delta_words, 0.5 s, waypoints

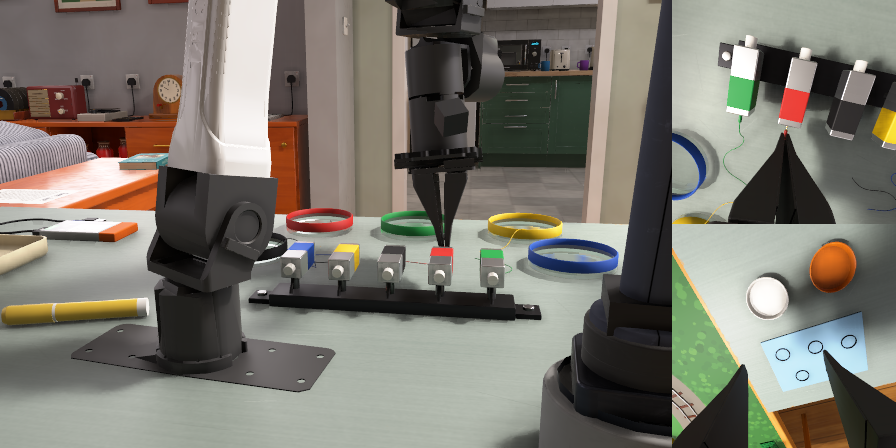R 561 98 590, 1 100 3, -95 0 32, 75. L 102 171 600, 6 98 -17, -98 10 20, 2. Camera 217, -1 24 97, 100 2 0

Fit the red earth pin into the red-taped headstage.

R right 0 L right 6 down 2 away 14 tipaway 1 cw 1 tipleft 8 close 2
